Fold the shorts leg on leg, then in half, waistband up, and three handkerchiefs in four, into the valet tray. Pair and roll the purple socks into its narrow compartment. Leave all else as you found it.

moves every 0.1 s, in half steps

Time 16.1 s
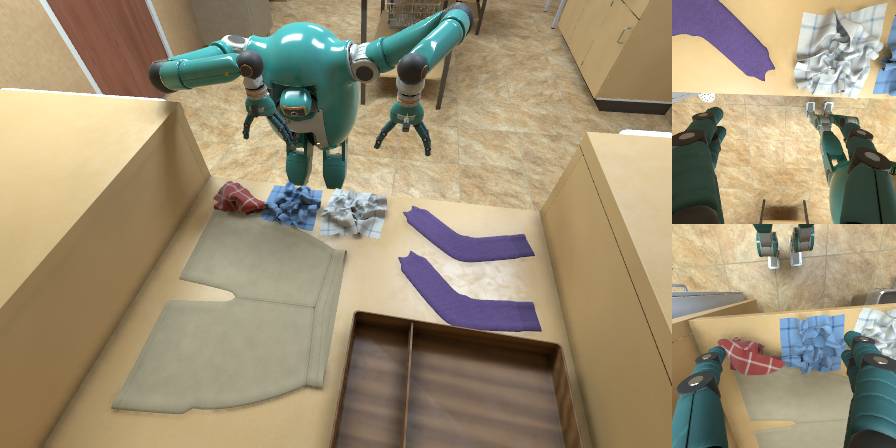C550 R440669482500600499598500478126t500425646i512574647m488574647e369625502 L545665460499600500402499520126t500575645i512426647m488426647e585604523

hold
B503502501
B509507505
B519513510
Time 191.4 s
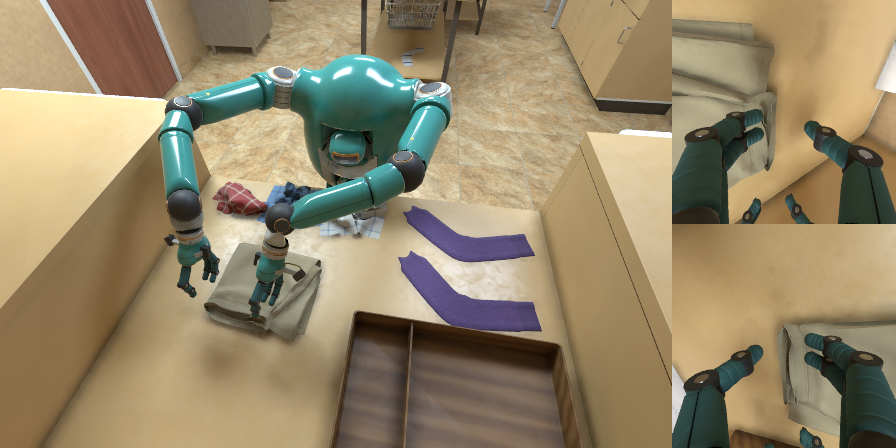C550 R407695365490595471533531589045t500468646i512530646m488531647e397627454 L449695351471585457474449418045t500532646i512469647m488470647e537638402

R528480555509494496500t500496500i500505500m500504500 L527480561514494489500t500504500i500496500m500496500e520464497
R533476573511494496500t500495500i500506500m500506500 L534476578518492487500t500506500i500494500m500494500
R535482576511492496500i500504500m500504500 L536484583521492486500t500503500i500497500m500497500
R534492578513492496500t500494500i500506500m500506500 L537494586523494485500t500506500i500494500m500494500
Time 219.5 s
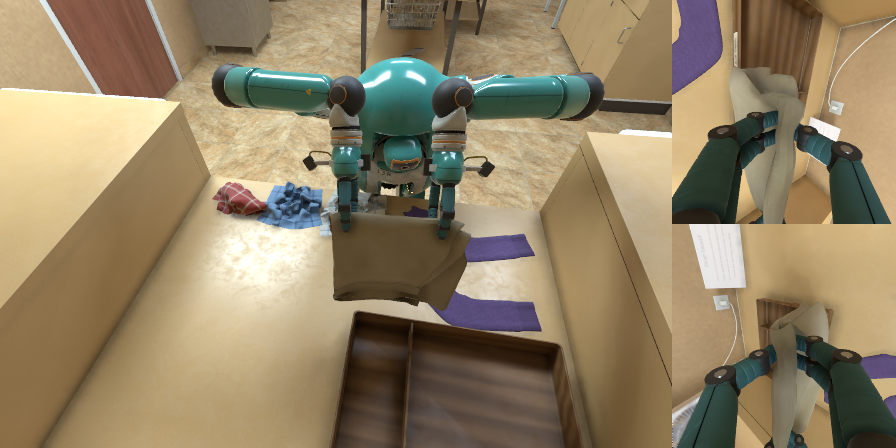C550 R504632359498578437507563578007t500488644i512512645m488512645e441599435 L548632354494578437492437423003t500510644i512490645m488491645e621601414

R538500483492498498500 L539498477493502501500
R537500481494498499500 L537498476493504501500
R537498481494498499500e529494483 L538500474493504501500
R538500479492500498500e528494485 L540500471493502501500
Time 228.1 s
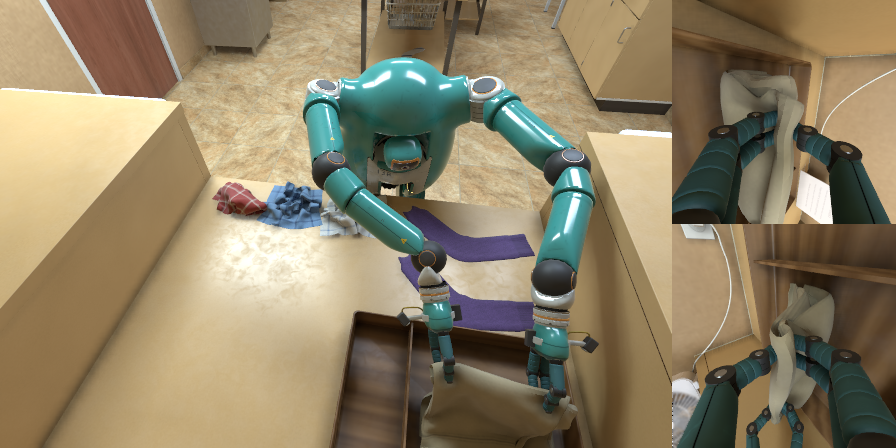C550 R551687306511557419506581558006t500488644i512511646m488513646e494640407 L594687293489561422489421440002t500510644i512491645m488491645e631643406

R503516515513500502500 L507516517514500498500
R505522521516500504500 L508522524517500497500
R506524523519498503500 L509524527520500497500
R507526526519498503500i500484493 L511526528521500497500
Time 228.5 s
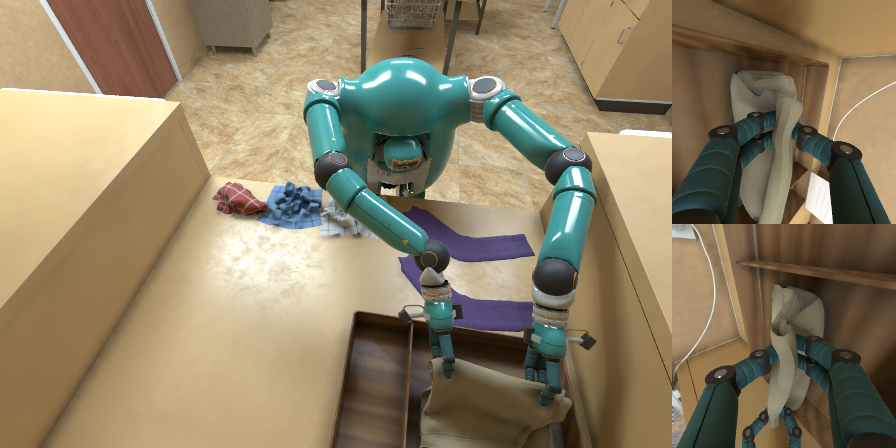C550 R552692310510566426505574567006t500489644i512512646m488513646e496641407 L595692297490570430487429431002t500510644i512490645m488491645e632643406

R507526526519500503500 L509526527521500497500t500482490
R507528526519500503500 L510528530522500496500
R508528524519498503500 L511528530522500496500
R508526524519498503500 L511526530521500497500
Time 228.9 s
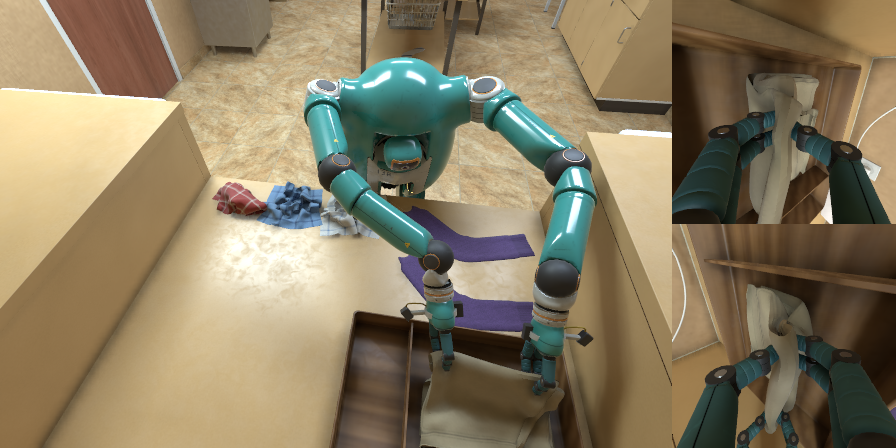C550 R554698315509576436503564576006t500489644i512512646m488513646e498642407 L597698304492581441486441421002t500510643i512490645m488491645e632643406

R508526524517498502500 L510526530521500497500
R507524522515498501500 L511524528520498497500
R506520519513498500500 L508520524517500497500
R504512511509498500500 L505512516512500499500
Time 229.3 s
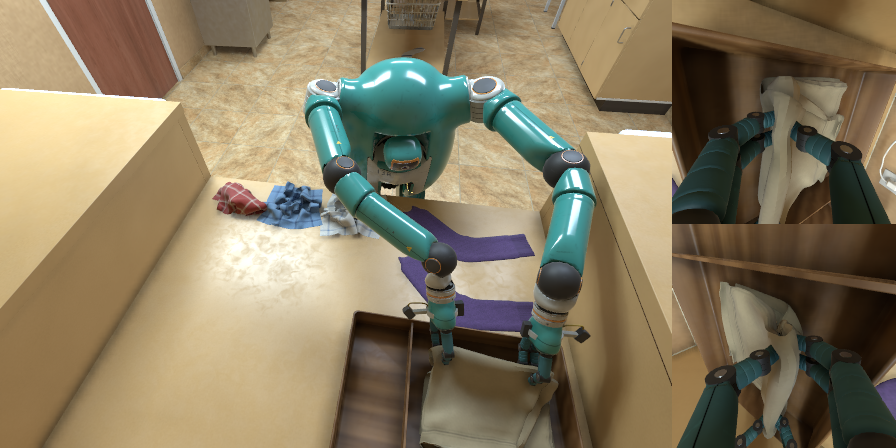C550 R555704320509583445502555583006t500489644i512512646m488513646e501645408 L599703310493588453485452413002t500510643i512490645m488491645e631644406

hold
hold
hold
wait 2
R498498499t500516492i500486494m500486494 L501498498t500485493i500512495m500512495
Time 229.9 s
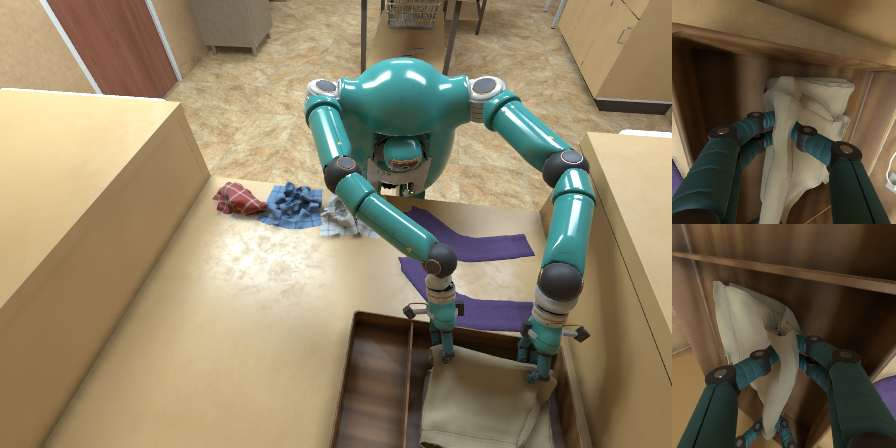C550 R556704320509584446501554584006t500489644i512512646m488513646e501645408 L599704310493589455485454412002t500510643i512490645m488491645e631644406

R499498497t500506497i500495497m500494497 L499498497t500495497i500504498m500503498
R499496497t500492501i500506500m500506500 L500498496t500509501i500492501m500491501
R499496497t500492502m500505501 L500498496t500508502i500493501m500493501
R499496497t500487502i500510501m500510501 L498496499t500514502i500487501m500487501
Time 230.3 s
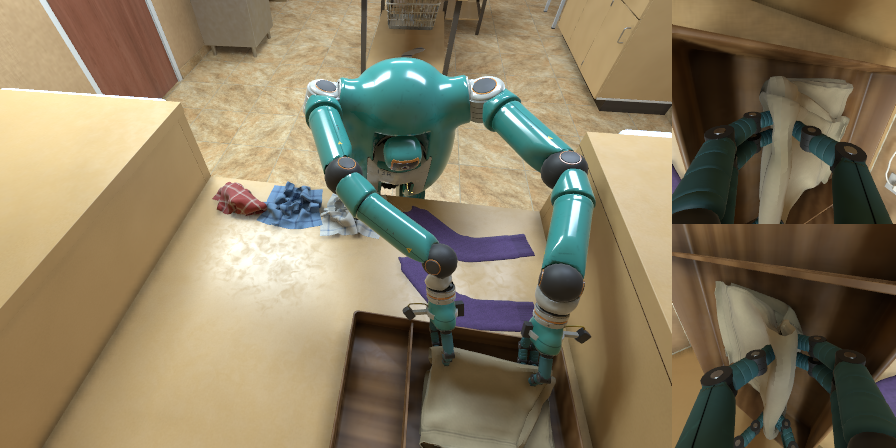C550 R555704320509584446501554584016t500483645i512516646m488517646e502645408 L599704310493589455485454412014t500516644i512485646m488485646e630644406

R500494500m500506500 L497494501t500508502i500493501m500493501
R502488501t500494500i500506500m500506500 L502486501t500507500i500493500m500494500
R501480503 L501480503i500496500m500497500
R501474507t500497500i500504500m500504500 L501476507t500504500i500495500m500496500e507478504
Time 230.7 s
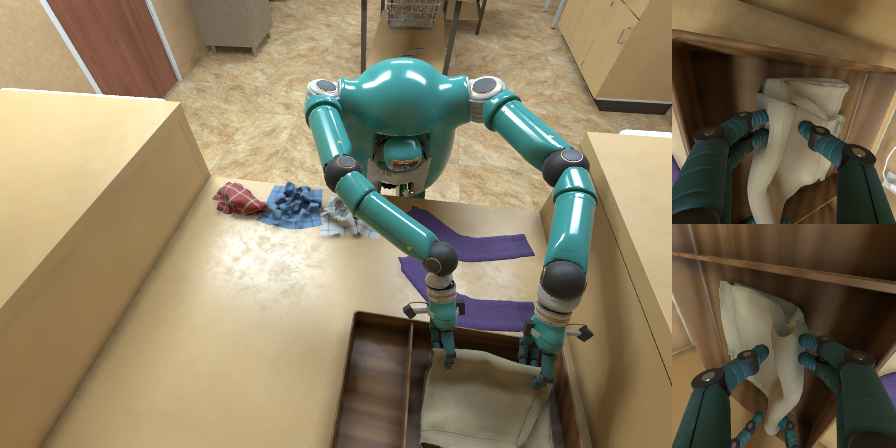C550 R555701320509584446501554584032t500474646i512524646m488524647e501644408 L599701310493589455485454412031t500525645i512476647m488476646e631642406

R502472510t500497500i500504500m500504500 L501474512t500504500i500496500m500496500e512476504
R503472515t500495500i500505500m500505500 L503472515t500505500i500495500m500495500
R505478521 L503478520
R504474522t500495500i500505500m500506500 L504474522t500505500i500495500m500495500
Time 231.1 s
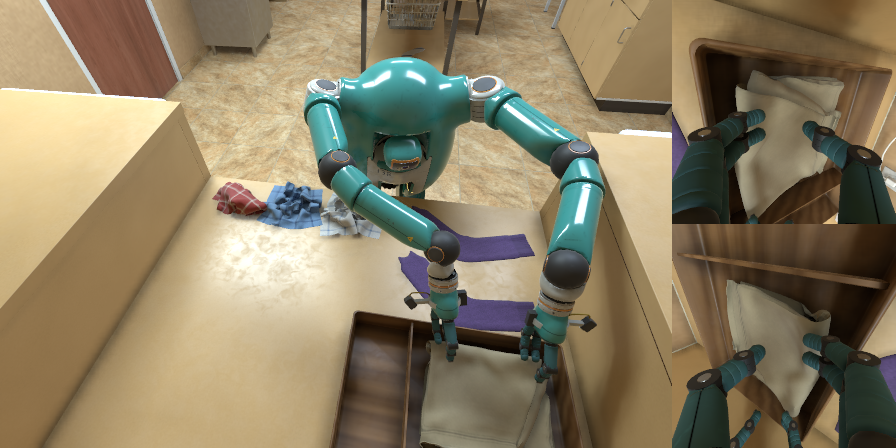C550 R556696323509584446501554584042t500470646i512529647m488529647e498639407 L600696313494589455485454412042t500530645i512471647m488471646e635638408

R505472525m500504500 L505470525
R506466528t500495500i500506500m500506500e484466501 L506464528t500506500i500494500m500494500
R506458528i500504500m500503500 L506458528t500504500i500496500m500496500
R505452525t500494500i500505500m500505500 L505454525t500505500i500495500m500495500
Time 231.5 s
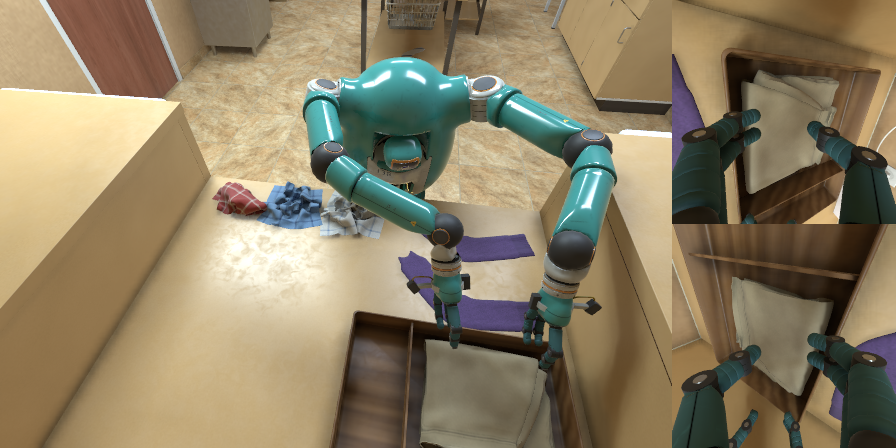C550 R557688329510583446501554584052t500465646i512534646m488534647e494633407 L601688319494589455485454412052t500536645i512466647m488466646e641633411

R503458521502500501500t500496500 L505458521i500496500m500496500
R503474513 L502472510
hold
R501500498i500501500 Lt500501500
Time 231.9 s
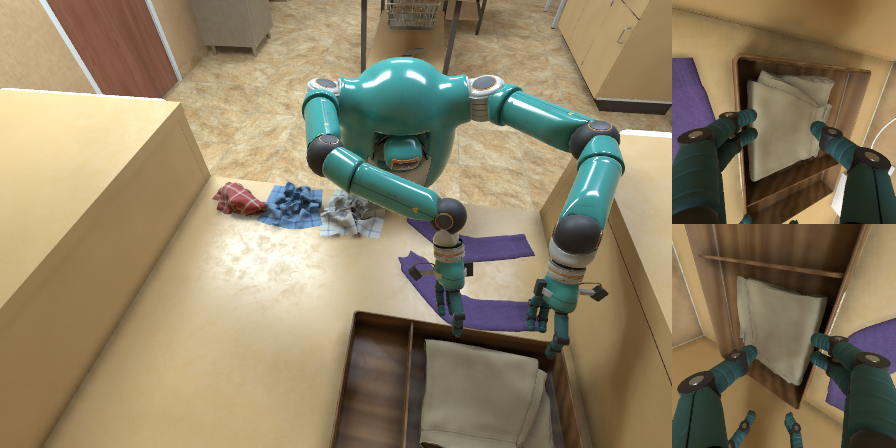C550 R558682332509584446501554584059t500461646i512537646m488537647e492629408 L602682321494589455485454412059t500538645i512462647m488462646e643630413

hold
hold
B499496497
B498490493
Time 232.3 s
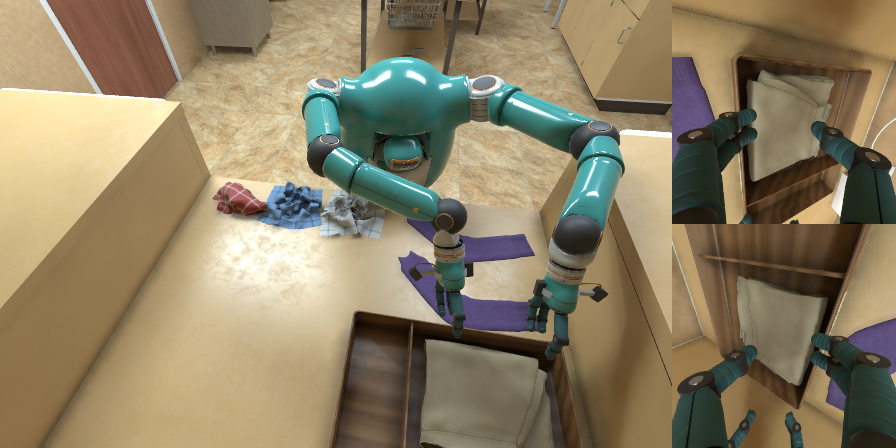C550 R557682332509584446501554584059t500461646i512538646m488537647e492629408 L601682321493589455485454412060t500539645i512462647m488462646e642630413

B497483488
L495498502 B495477483
B494472480
B493468478
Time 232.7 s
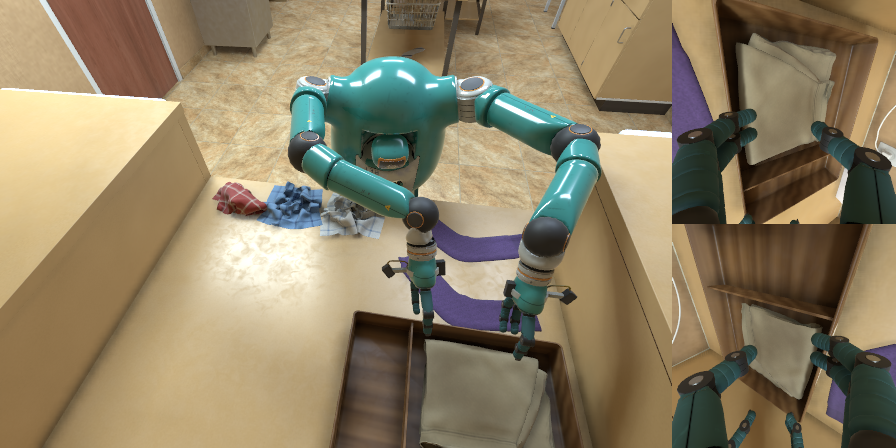C550 R540682333507584446505554584059t500461646i512538646m488537647e479629413 L584682321491589455481455413060t500539645i512462647m488462646e630630410

B493466476
B493466475
B493468476
R502500501 B493471479
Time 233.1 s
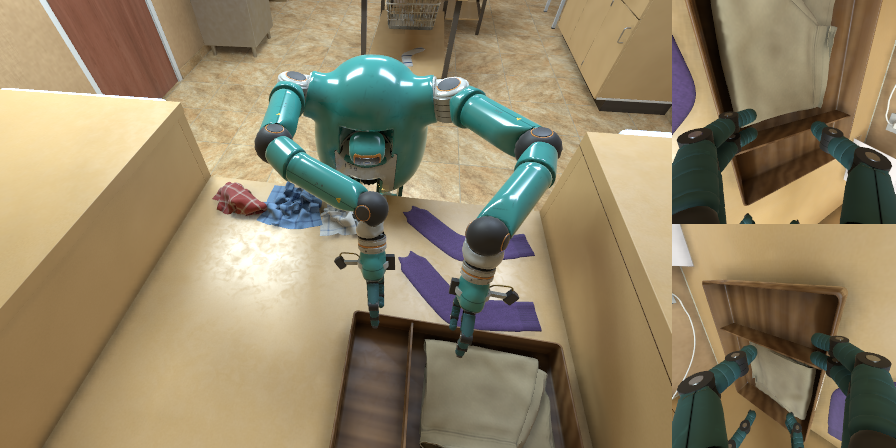C550 R514682338503584446511554584059t500461646i512538646m488537647e458629422 L556682323488589456474455415060t500539645i512462647m488462646e609630408

B494475482
B496480486
B498487491
B499494496
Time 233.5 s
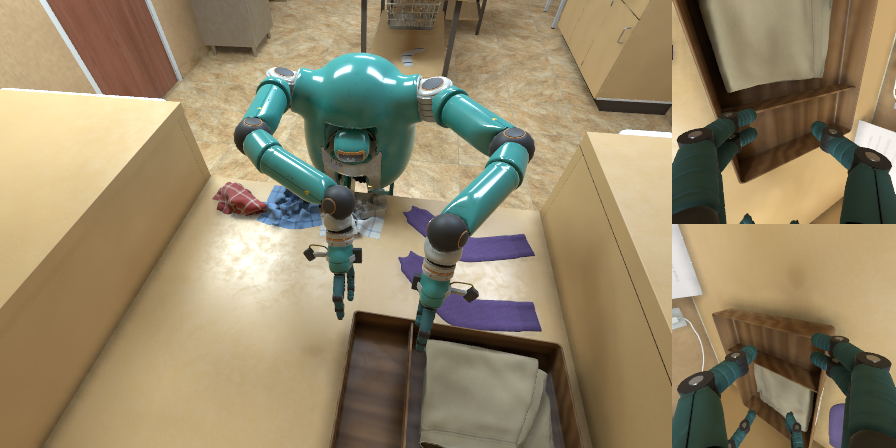C550 R498682342501584445515554583059t500461646i512538646m488537647e446629428 L539682325486589457471455416060t500539645i512462647m488462646e596630408

hold
hold
hold
hold
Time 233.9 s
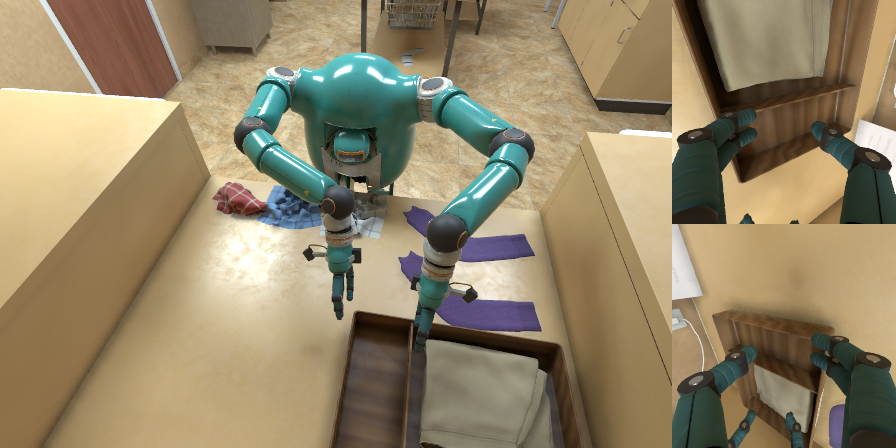C550 R498682342500584446515554583059t500461646i512538646m488537647e446629428 L540682325486589457471454416060t500539645i512462647m488462646e596630408

R492504529505500498500 L494504533504500500500
R488508559513500497500t500501500i500499500m500499500 L492508565509498500500t500499500i500501500m500501500
R483508577514502498500 L489508584512496499500
R482510580515502497500 L486510589514498498500
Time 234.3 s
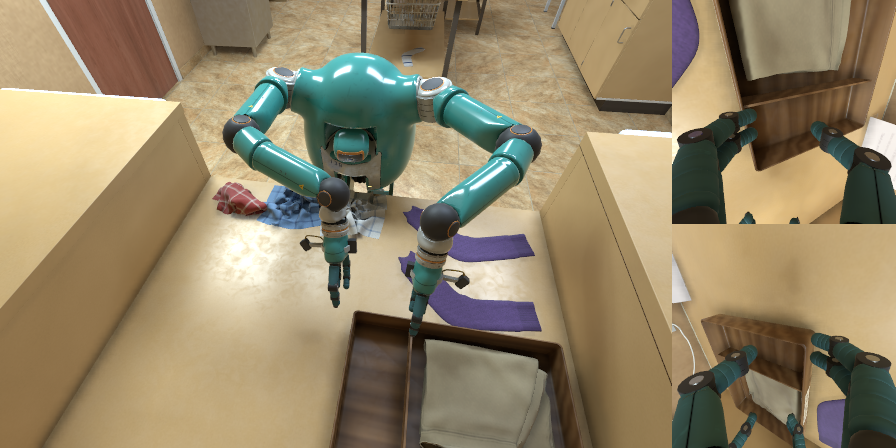C550 R496683353501587451516548586058t500462646i512537646m488537647e438628429 L538683337487591461472459413059t500539645i512462647m488463646e601628411

R481512582518500496500 L486512594516498499500t500496500i500503500m500503500
R481514587520500497500t500501500e449488517 L485512596518496500500t500499500i500501500m500501500
R481512591520502497500t500504500i500497500m500497500 L485512600518496500500t500496500i500503500m500503500
R480512593520502497500t500502500i500498500m500498500 L484512602516498499500t500499500i500501500m500501500
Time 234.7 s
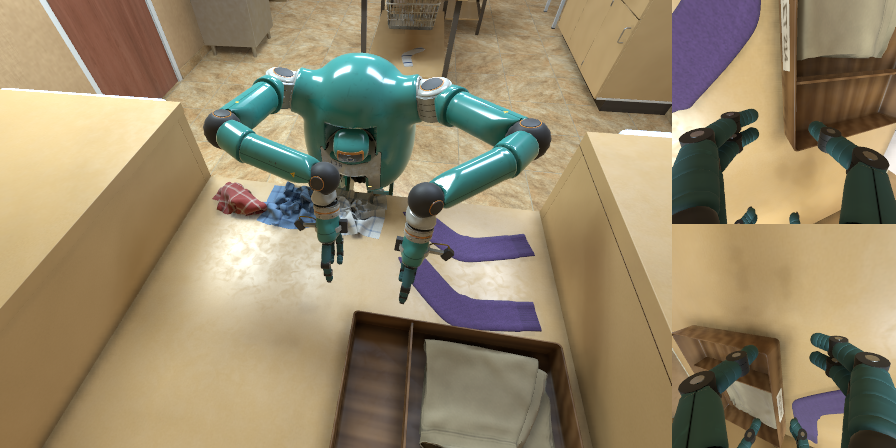C550 R492686371504592462518537591056t500463646i512537646m488536647e427625433 L535686358488595472474469409055t500536645i512464647m488464647e606627413

R479512595520500497500t500504500i500497500m500497500 L485512605516498499500t500500501e514486512
R479512595520500497500t500501500i500499500m500499500 L484514606518498500500t500501500
R478512592520502497500t500499500 L483512604518496500500
R478516592521502497500t500499500 L483514604518496500500t500499500i500501500
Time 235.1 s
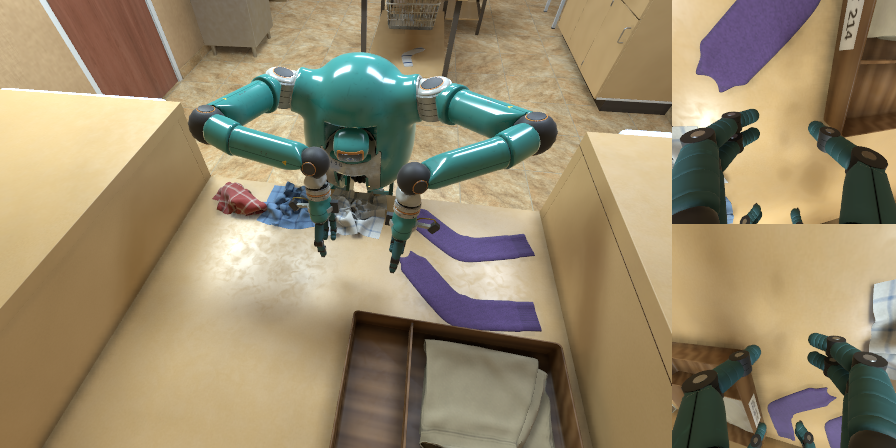C550 R487689392506597475519524595052t500465646i512535647m488534647e416625438 L532689381489598482476480405054t500536646i512465647m488465647e609625416

R479514590520500497500 L485512600518498500500t500499500m500501500
R480512588520500497500t500501500m500499500e464498522 L486514598518498500500
R482512585520502497500i500499500e467498521 L485512596516498499500t500496499i500503499m500504499
R483510581518502496500e469500522 L485510591514498498500t500499500i500501500m500501500
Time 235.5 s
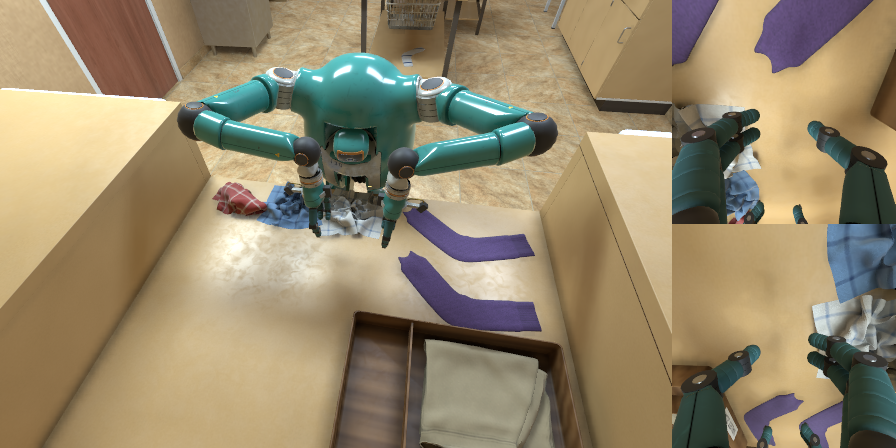C550 R484691409508599486520512597052t500465646i512535647m488534647e408626442 L529691400489599493478490403052t500535646i512466647m488465647e609625416

R484510575517500497500 L487510583514498498500t500496500i500503500m500503500
R485510564514500498500i500499500 L490510573513498500500t500501500i500500501m500500501e491496495
R491508540510500498500 L494506546
Li500499500m500499500
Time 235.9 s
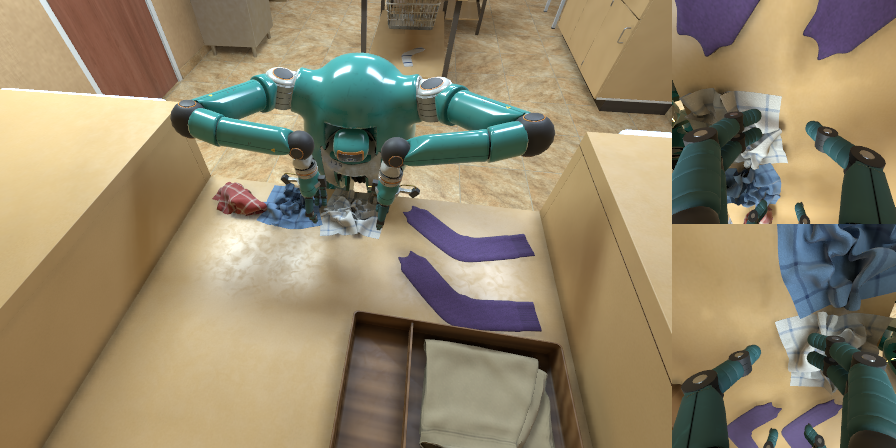C550 R480694425510599497521500598051t500465646i512534647m488534647e403626446 L527693418490599501479499402049t500533645i512467647m488467647e607624415

hold
hold
hold
hold
R501498498
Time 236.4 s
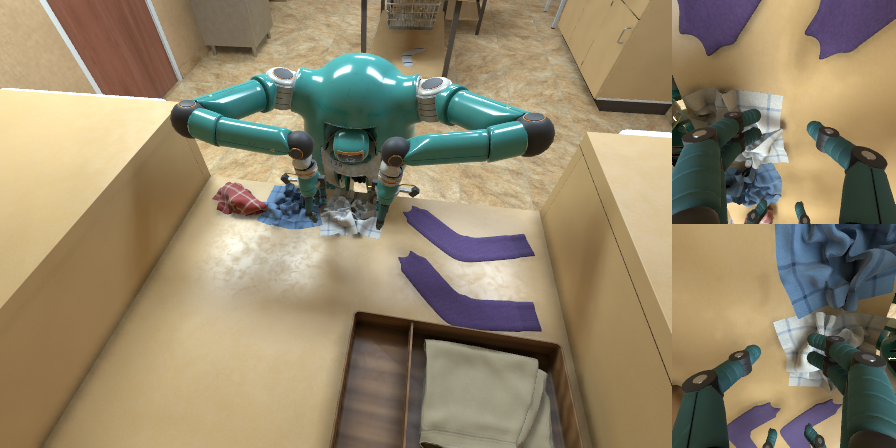C550 R480693425510599498521500598051t500465646i512533647m488534647e403627446 L527693418490599502479500402050t500534645i512467647m488467647e607624415

hold
hold
hold
R509512505499494502500t500503500i500498500m500498500 L495514515501502498500t500498500i500502500m500502500
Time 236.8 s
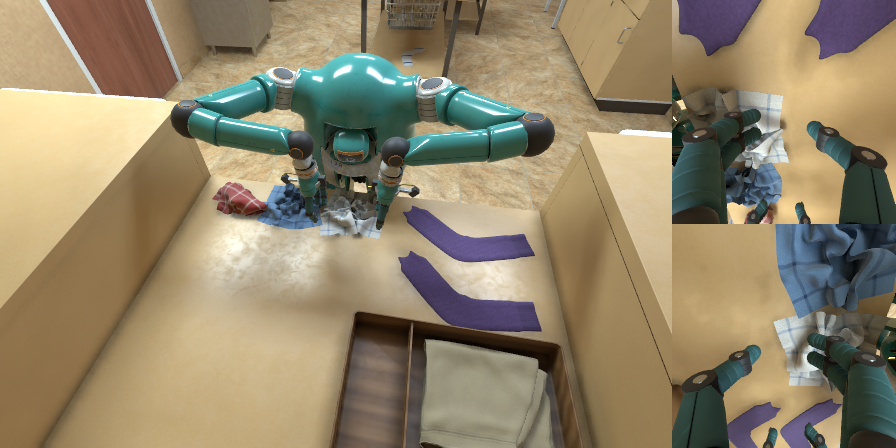C550 R481693425510599498521500598051t500465646i512533647m488534647e403626446 L527693418490599502479500402050t500534645i512467647m488467647e607624415

R517526511500488504500t500508498i500495499m500494499 L489528530500504496500t500493499i500506499m500505499
R520536513500486504500t500502500i500499500m500498500 L486536536498504495500t500499500i500501500m500501500
R521540511499484506500t500508498i500493499m500493499 L487538534498506495500t500492499i500507499m500506499
R518542509499482506500t500502500i500498500m500497500 L490542529498506495500t500498500i500503500m500502500
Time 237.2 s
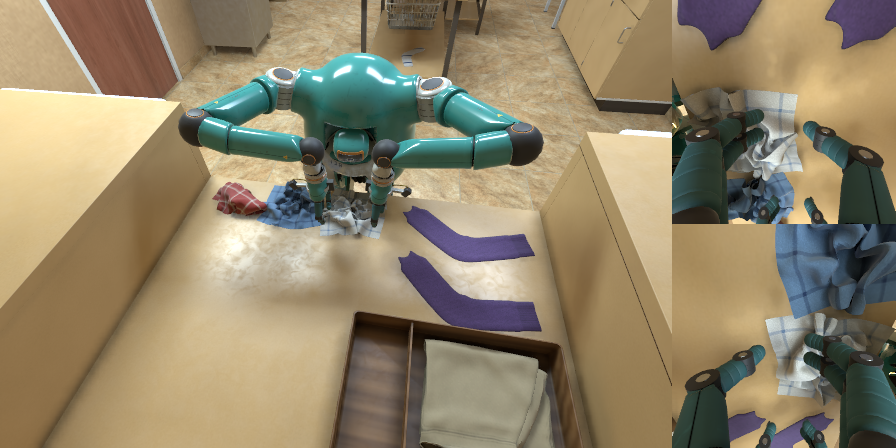C550 R485701427506600498509501600039t500472645i512529646m488528646e408630442 L524701425494600502475500403040t500528645i512472646m488471646e601628411

R512544506500484504500t500503500i500496500m500495500 L494544521498506495500t500496500m500503500
R507546504500488504500t500502500m500498500 L495546513t500490498i500508499m500508499
R504546502501490503500t500509498i500493499m500493499 L497548505499502497500t500500501i500501500m500500501
R502546501t500501500i500499500m500499500 L499546502t500492498i500507499m500506499
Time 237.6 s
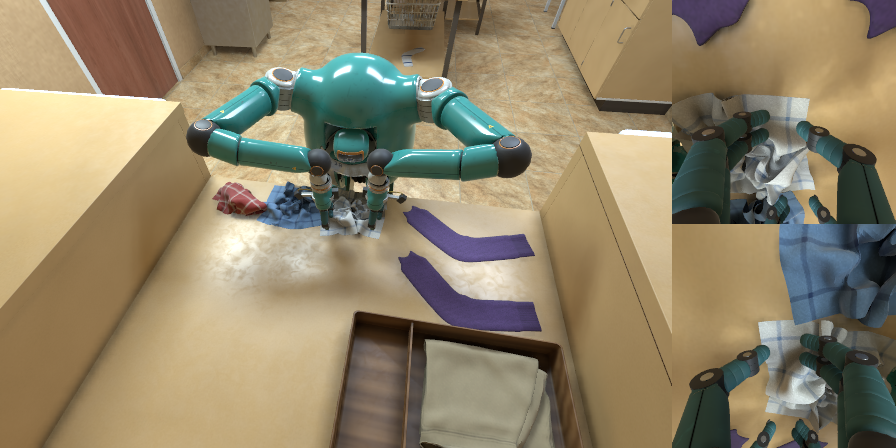C550 R486711428504600500500500600029t500478644i512524646m488523646e412636438 L523711428497600501473500404030t500523645i512476646m488475646e596634408

R500540500t500506499i500494499m500494499 L500540500t500504502i500498501m500499501
R500526500t500496502i500501501m500502501e504508497 L500524500t500503501e496510498
Re504496497 Li500497501
hold
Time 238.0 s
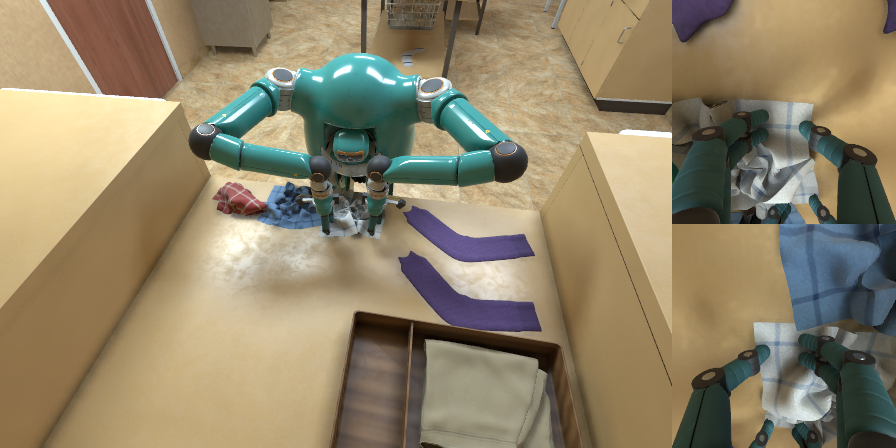C550 R486716428504600500500500600031t500475645i512524646m488524647e413638438 L523715428497600501473500404033t500526645i512475647m488475647e595637407

L500500500
hold
hold
R500502500 L500504500
R500506500 L500506500
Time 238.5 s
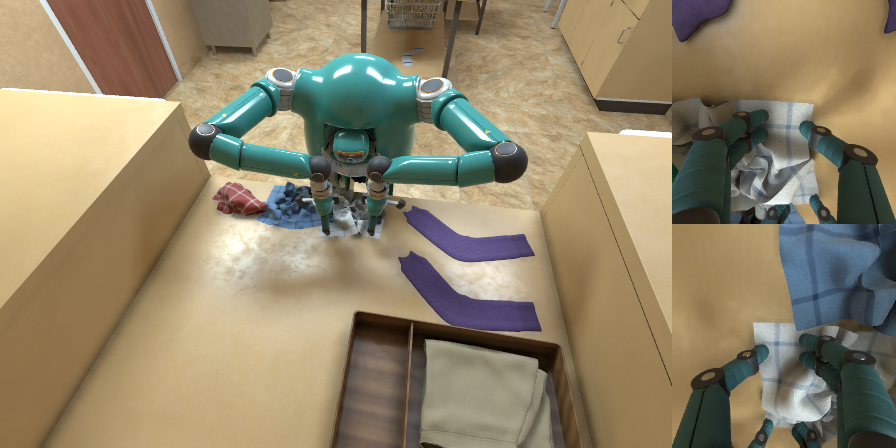C550 R486716428504600499500501600033t500474646i512524647m488524647e412638438 L523716428497600501473500404033t500526645i512475647m488475647e595637407

R500506500 L500506500
R500506500 L500506500
R500506500 L500506500
R500506500 L500506500
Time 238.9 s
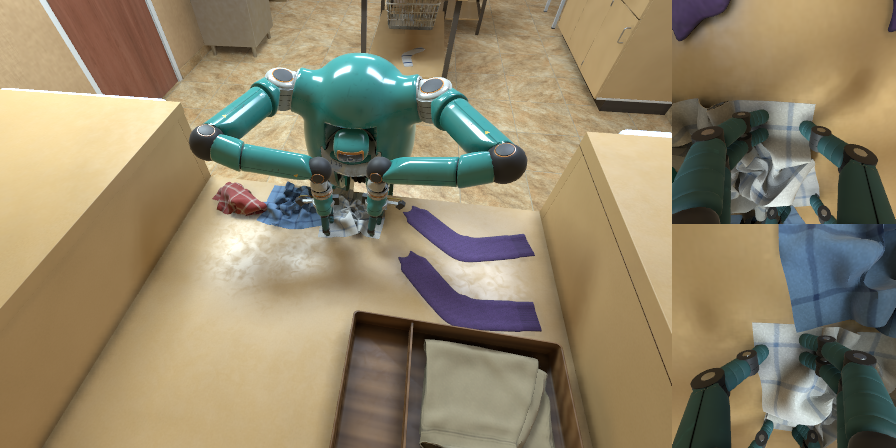C550 R486717428504600499500501600033t500474646i512524646m488524647e413639438 L523717428497600501473500404033t500526645i512476646m488475647e595638407

R500508500
R500506500
Ri500501501
hold
Rt500499500 Li500498501
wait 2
Rt500501500m500499500 Lt500499500
Rt500506499i500497500m500495499 Lt500494499i500503500m500504499
R501504498t500510497i500493499m500492498 Lt500489497i500507499m500508498
Rt500513496i500491498m500490497 Lt500487496i500509498m500510497
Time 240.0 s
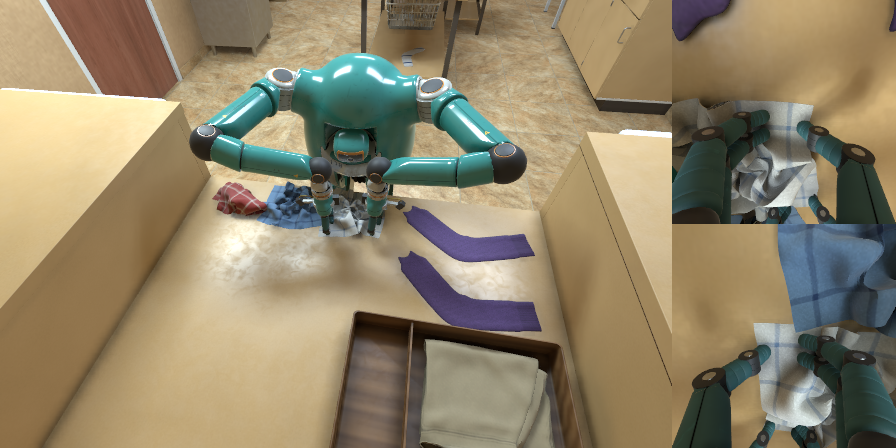C550 R487717428504600500500500600025t500479644i512522646m488520646e413639438 L523717428497600501473500404025t500521644i512478645m488479646e595638407

Rt500511497i500490498m500491498 Lt500488496i500510498m500510498
Rt500495503i500502502m500504502 Lt500506503i500498502m500497502
R500502500t500493503m500505502 L500502500t500507504m500495503
R499504502t500493503i500505503 L500504500t500508503i500495503m500496502
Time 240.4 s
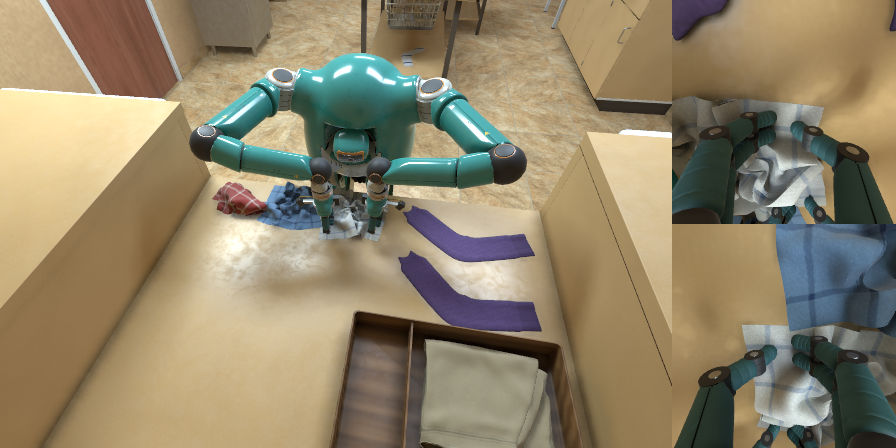C550 R487717428504600499500501600015t500484644i512516645m488516646e413639438 L523717428497600501473500404014t500516644i512484644m488484645e595638407

Rt500498501m500501501 Lt500502501
Rt500503499i500499500m500496499 Lt500497499i500500501m500502500
Rt500509497i500496499m500492498 Lt500493498i500503500m500505499
Rt500512496i500493498m500490497 Lt500491497i500504499m500506498
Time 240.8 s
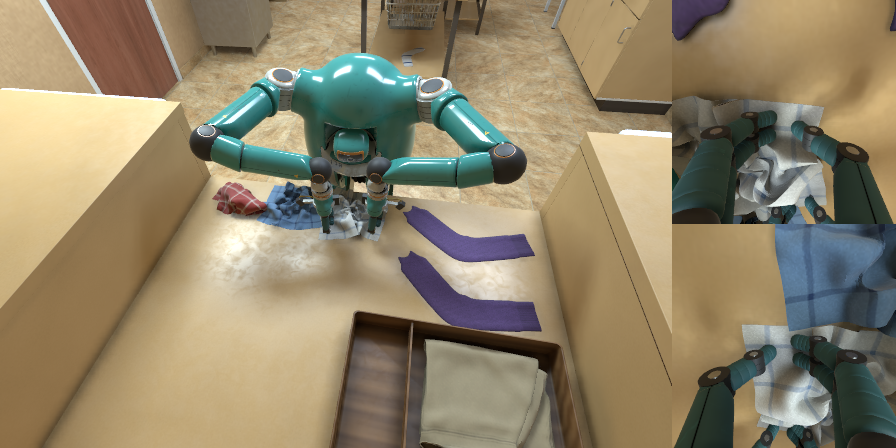C550 R487717428504600499500501600013t500485644i512514645m488515645e413639438 L523717428497600501473500404013t500515644i512485645m488485645e595638407

Rt500512496i500492498m500490497 Lt500491497i500506499m500507498
R499504497t500510496i500492498m500491497 Lt500491497i500507499m500507498
R500500500t500505499i500495500m500495499 L500500500t500507503i500494503m500495502
Ri500496500 Lt500504503i500497502m500498502
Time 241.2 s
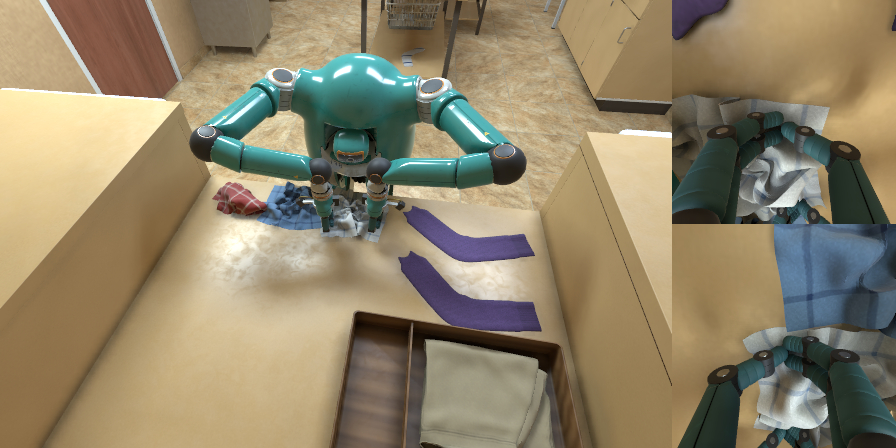C550 R487717428504600500500500600000t500496640i512506643m488507643e413640438 L523717428497600501473500404000t500507642i512491644m488491644e594639407

Rt500503500m500496500 Lt500499500i500500501m500502500
Rt500504499i500496499m500495499 Lt500491497i500505499m500507498
Rt500505499
Rt500504499 Lt500509503i500494502m500494502
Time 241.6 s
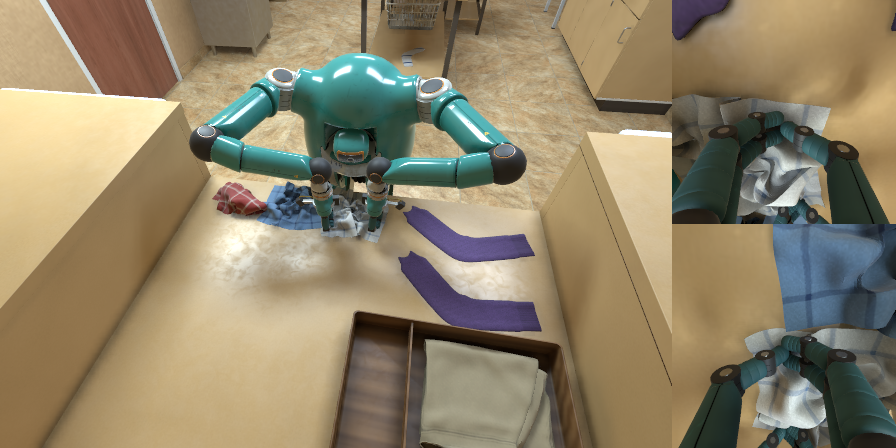C550 R487717428504600499500501600000t500497641i512505644m488504643e413640438 L523717428497600501473500404000t500504641i512493644m488493644e594639407

Rt500500501i500499501m500499501 Lt500513504i500490503m500491503
Rt500498501i500500501m500501501 Li500489504
Rt500498502i500501501m500501501 Li500490504
Rt500498502m500501501 Lt500504501i500491503m500496501
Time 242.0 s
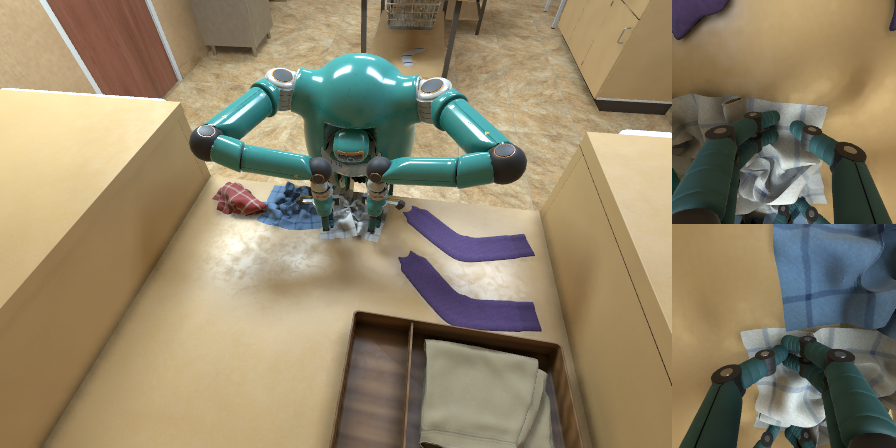C550 R487717428504600499500501600000t500495642i512505644m488505645e413639438 L523717428497600500473499404012t500516645i512487645m488486646e594638407

Rt500497502i500502501m500502501 Lt500502501i500491503m500496501
Li500491503
Ri500502502 Li500491503
Rt500497502i500503502m500501501 Lt500499500i500491503
Rm500501501
Li500494503m500500501
R501498498503500504500t500496501i500504501m500502500 L500498500502500496500i500497502m500501500
